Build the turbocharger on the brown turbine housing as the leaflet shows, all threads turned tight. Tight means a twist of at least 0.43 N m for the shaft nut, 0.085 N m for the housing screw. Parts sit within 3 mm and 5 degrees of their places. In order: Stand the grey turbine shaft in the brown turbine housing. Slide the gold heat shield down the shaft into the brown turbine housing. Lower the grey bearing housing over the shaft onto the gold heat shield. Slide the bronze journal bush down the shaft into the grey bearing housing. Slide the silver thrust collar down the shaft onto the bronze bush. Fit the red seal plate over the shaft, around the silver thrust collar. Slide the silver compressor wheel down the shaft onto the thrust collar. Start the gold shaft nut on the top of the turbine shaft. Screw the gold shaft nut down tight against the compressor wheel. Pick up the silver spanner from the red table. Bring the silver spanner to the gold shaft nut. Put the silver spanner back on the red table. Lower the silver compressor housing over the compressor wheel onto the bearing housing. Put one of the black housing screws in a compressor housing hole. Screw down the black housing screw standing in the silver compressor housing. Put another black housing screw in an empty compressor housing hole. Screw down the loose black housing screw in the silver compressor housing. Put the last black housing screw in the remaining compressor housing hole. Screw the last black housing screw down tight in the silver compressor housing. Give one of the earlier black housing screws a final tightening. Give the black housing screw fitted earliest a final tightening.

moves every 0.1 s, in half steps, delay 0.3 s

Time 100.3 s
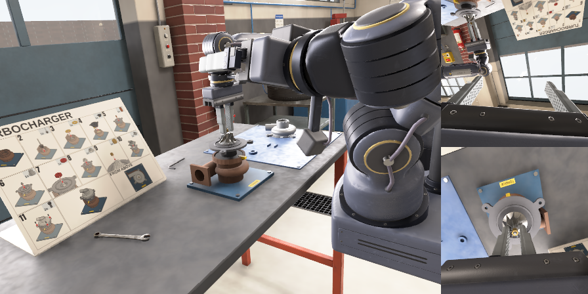C518 R501560467500600500442500418017e567510507 L508510372447507585417473451110e606476350

R503498499
hold
hold
hold
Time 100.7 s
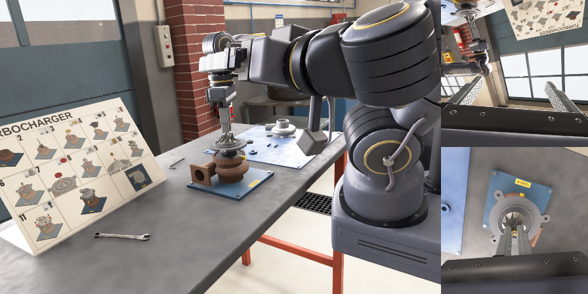C518 R501560467500600500473500404009e567512508 L508510372447507585417473451110e606476351

hold
R502500501500550500500
R502500501500598500500
R502500501500622500500
R502500501500624500500
R502498501500626500500
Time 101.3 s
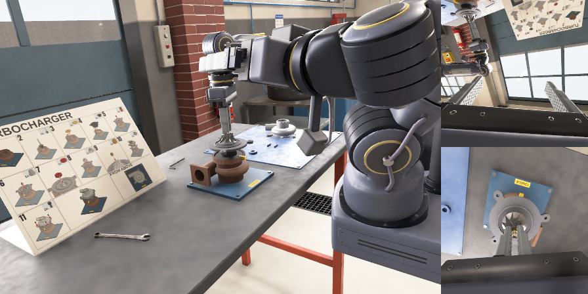C518 R501560467500600500452500412009e567511507 L508510372447507585417473451110e606476350

R504498502502626501500
R504498502502624501500
R504498502502624501500
R502498501500624500500
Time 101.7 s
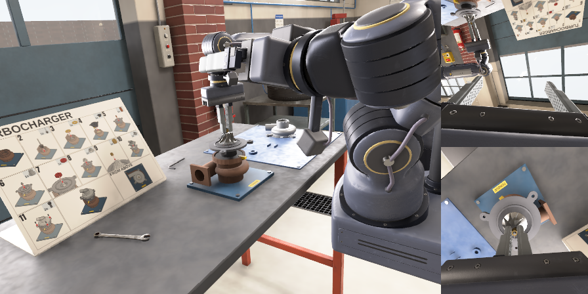C518 R501560467501600499402501480009e568507506 L508510372447507585417473451110e606476350

R502498501500624500500
R504498502500624500500
R504498502502624501500
R504498500503622499500
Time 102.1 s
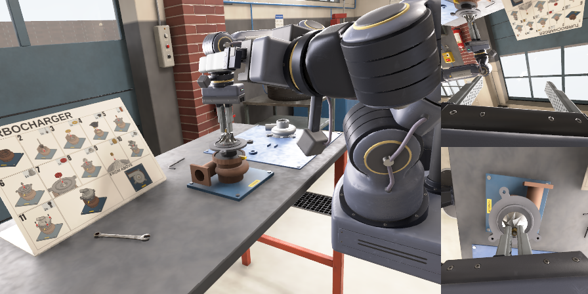C518 R501560467500600499421500562009e570502504 L508510372447507585417473451110e606476350

R503498499501626498500
R502498501500624500500
R504498502500624500500
R504498502500626500500e504484486
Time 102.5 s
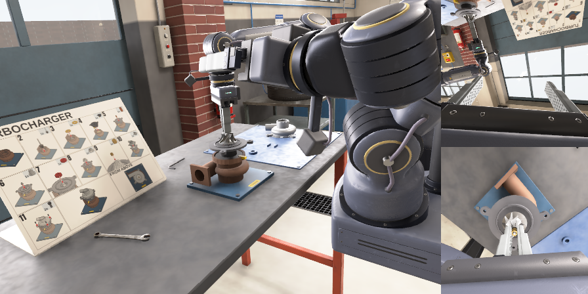C518 R501560467500600500497500600009e571498501 L508510372447507585417473451110e606476350

R502498501501624498500
R502498501501626498500
R504498502503624499500
R504498502503626499500
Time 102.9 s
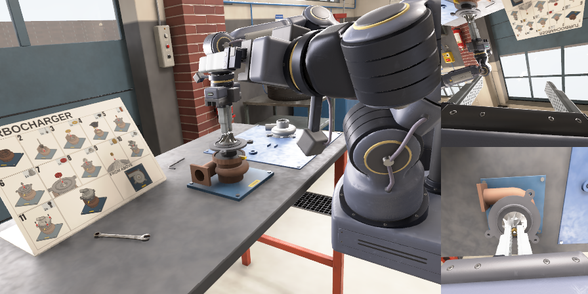C518 R501560467500600499574501567009e573494498 L508510372447507585417473451110e606476350

R504498502500624500500
R504498502500622500500
R504498502501616498510
R502498501501576498508
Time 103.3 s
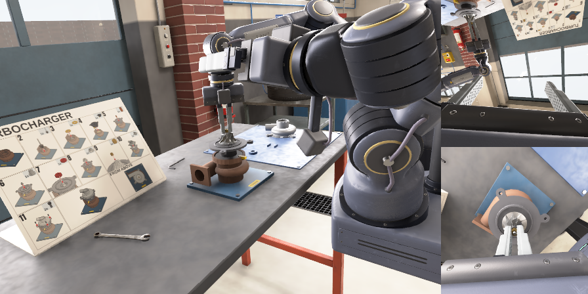C518 R501560467500600500599500486009e574490494 L508510372447507585417473451110e606476351

hold
hold
R504498500
hold
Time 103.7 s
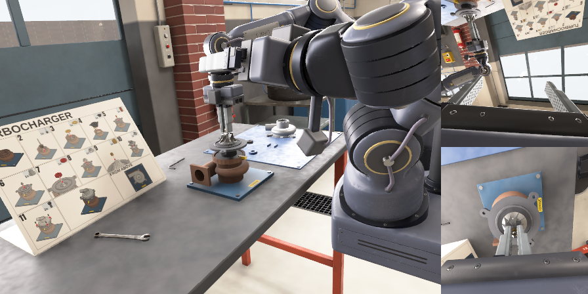C518 R501560467500600500569500428010e574488491 L508510372447507585417473451110e606476350

hold
R502498501
hold
hold
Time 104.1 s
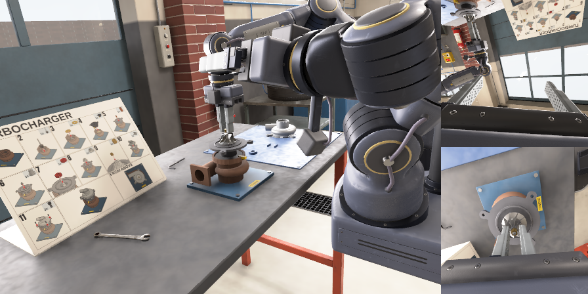C518 R501560467500600500569500428017e574488491 L508510372447507585417473451110e606476350

hold
R502498501500452500500
R502498501500404500500
R504500502500380500500
R503500499499376502500
R502500501499374502500
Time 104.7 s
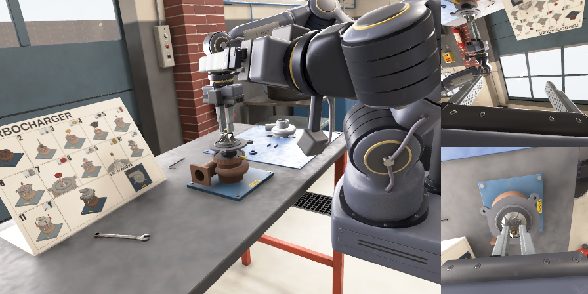C518 R501560467501600500588499453017e574489492 L508510372447507585417473451110e606476350

R502498501499374502500
R502498501500376500500
R504500500500376500500
R503500499499376502500
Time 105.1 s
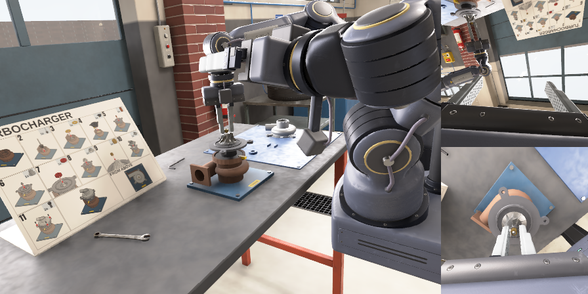C518 R501560467500600500593500537017e573493497 L508510372447507585417473451110e606476350

R504498502499376502500
R502498501500374500500
R502498501502378501500
R503500499500378500500
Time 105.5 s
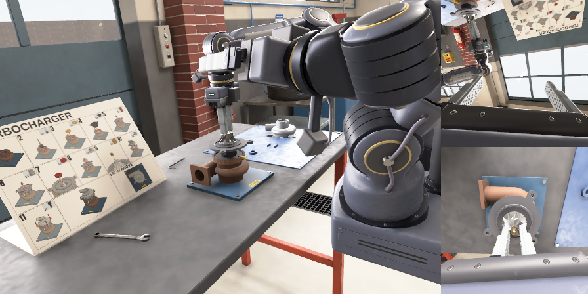C518 R501560467500600500530500595017e572497501 L508510372447507585417473451110e606476350

R503500499499374502500
R504500502500374500500
R504498502500378500500
R502498501500378500500
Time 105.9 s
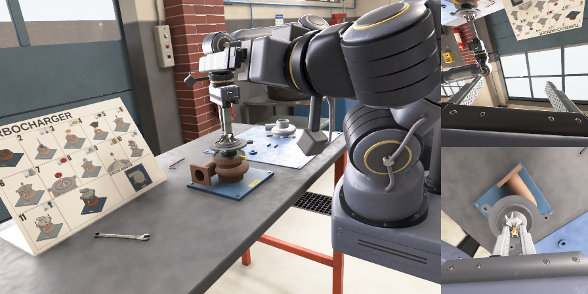C518 R501560467500600500446500584017e570502504 L508510372447507585417473451110e606476350

R502498501500374500500
R503500499500376500500
R503498499500376500500
R502498501500376500500
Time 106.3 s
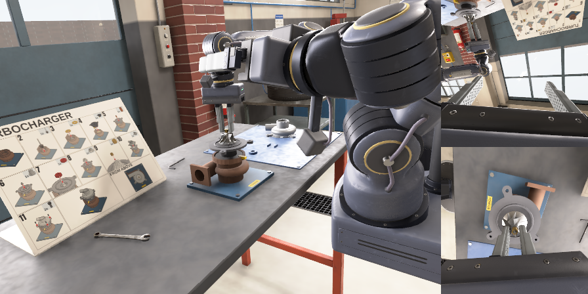C518 R501560467500600500401500514017e569506506 L508510372447507585417473451110e606476350

R504498502500376500500
R504500502500376500500
R503500499500382500483
R503498499500422500500
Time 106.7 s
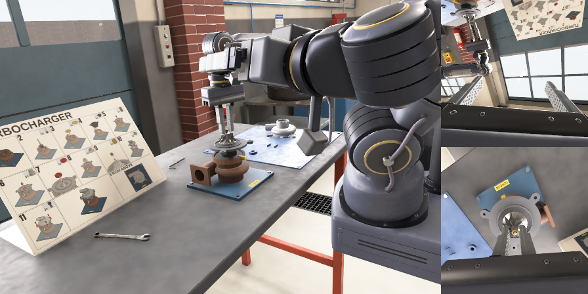C518 R501560467500600500425500434017e568509507 L508510372447507585417473451110e606476350

hold
hold
hold
hold
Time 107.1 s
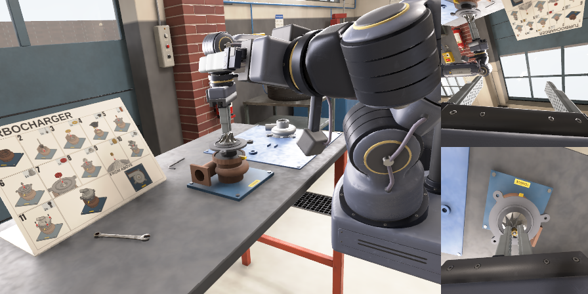C518 R501560467500600500472500404009e567512508 L508510372447507585417473451110e606476350

R502498501500548500500
R502498501500596500500
R502498501500624500500
R504498502500624500500e505486498
R504498502500624500500
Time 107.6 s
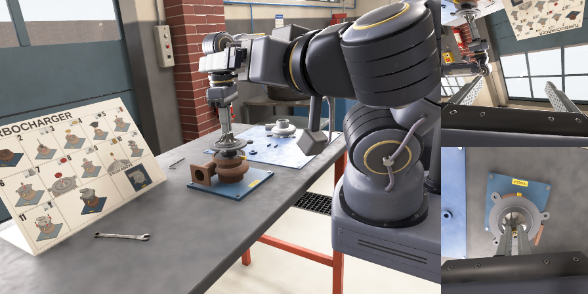C518 R501560467500600500443500418009e567510507 L508510372447507585417473451110e606476350

R504498502502622501500
R502498501502622501500
R502498501500624500500
R504498502500626500500
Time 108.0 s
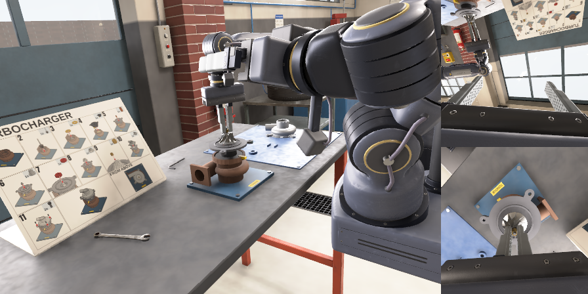C518 R501560467500600500400500490009e568507506 L508510372447507585417473451110e606476350

R504498502500624500500
R504498500503626499500
R504498502501624498500
R504498502500624500500
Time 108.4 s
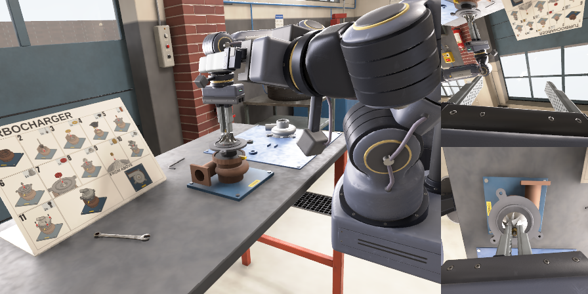C518 R501560467500600499428500570009e570502504 L508510372447507585417473451110e606476350

R504498502500626500500
R504498500503622499500
R503498499503622499500
R504498502501624498500
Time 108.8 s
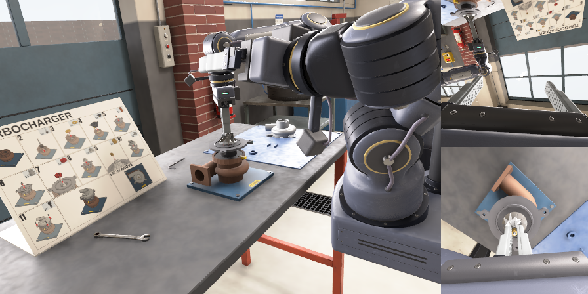C518 R501560467500600499508501600009e571498502 L508510372447507585417473451110e606476350

R504498502500624500500
R504498502500624500500
R504498500501624498500
R502498501501622498500
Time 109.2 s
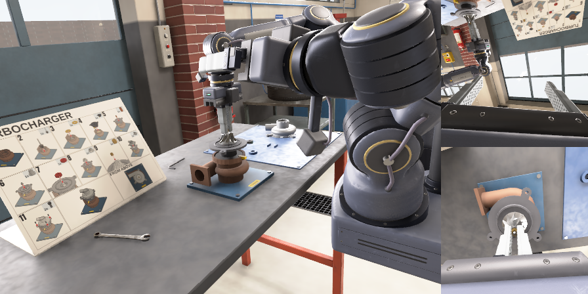C518 R501560467500600499581501559009e573494498 L508510372447507585417473451110e606476350

R502498501501626498500
R504498502501624498500
R504498500503614499510
R504496502503574499508
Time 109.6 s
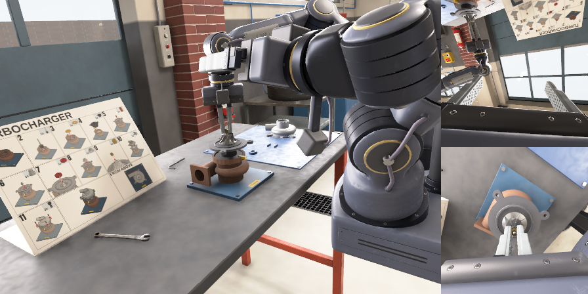C518 R501560467500600499597500474009e574490493 L508510372447507585417473451110e606476350

R504496502500530500500
hold
hold
hold
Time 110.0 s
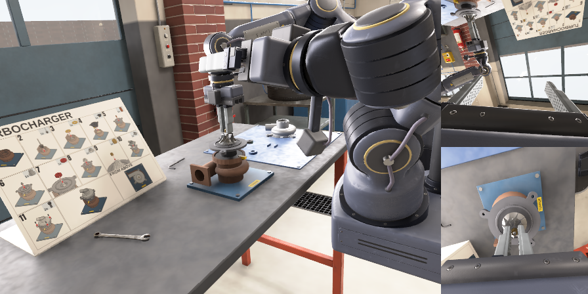C518 R501560467500600500569500428019e574487490 L508510372447507585417473451110e606476350

hold
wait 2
R503500499500452500500
R503500499500402500500
R502500501500376500500
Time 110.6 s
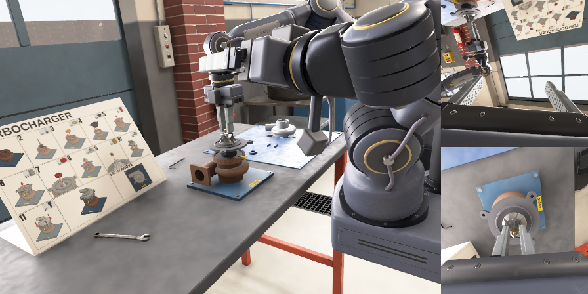C518 R501560467500600500569500428017e574487490 L508510372447507585417473451110e606476350

R501498503500378500500
R502498501500378500500
R502498501499376502500
R502500501499374502500
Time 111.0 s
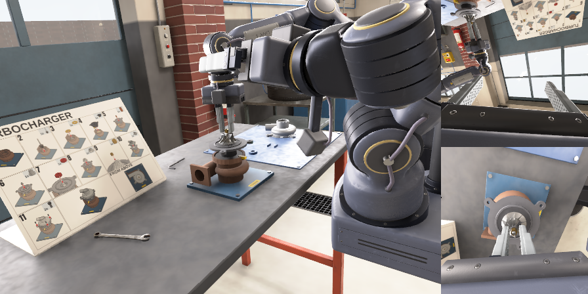C518 R501560467500600500599500485017e573491494 L508510372447507585417473451110e606476350

R504500502500374500500
R504498500500378500500
R503498499499376502500
R503500499499378502500
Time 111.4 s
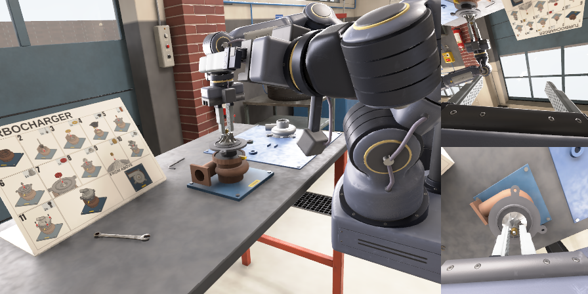C518 R501560467500600500576500565017e572495499 L508510372447507585417473451110e606476350

R502498501500378500500
R504498502500376500500
R502500501500376500500
R502500501500374500500
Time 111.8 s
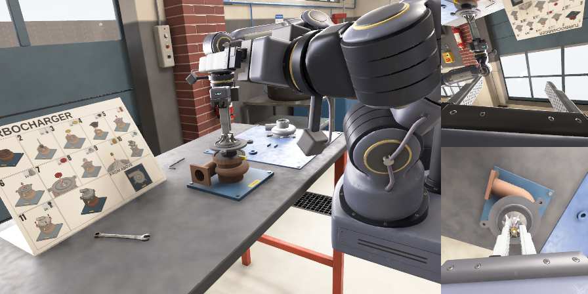C518 R501560467500600500499500600017e571499502 L508510372447507585417473451110e606476350

R503498499500374500500
R503498499499374502500
R504498502499376502500
R504500502500376500500
